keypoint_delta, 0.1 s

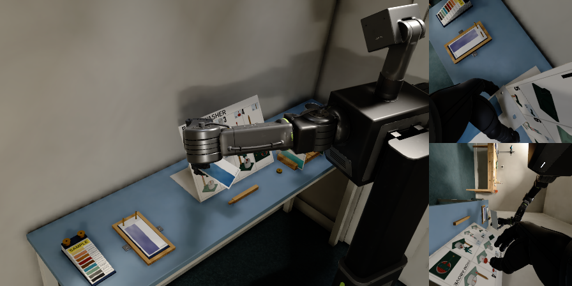R 448 903 1448, -75 61 27, -51 -25 -83, 19, tips 13 24 105, 20 55 105, 5 55 105, -8 34 55, -18 33 50. L 45 971 1251, 43 64 64, 45 -76 47, 72, tips 13 3 104, 20 -84 104, 5 -80 105, -8 -35 48, -18 -34 44. Base. Camera 1157, 5 58 81, 100 -8 0

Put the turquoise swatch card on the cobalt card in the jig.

R492558489543512534537526547t500500500i500499500m500500500r500500500l500500499 L456517449484548478484508479t501490501i500509502m500502500r500500500l500500500 B500500500
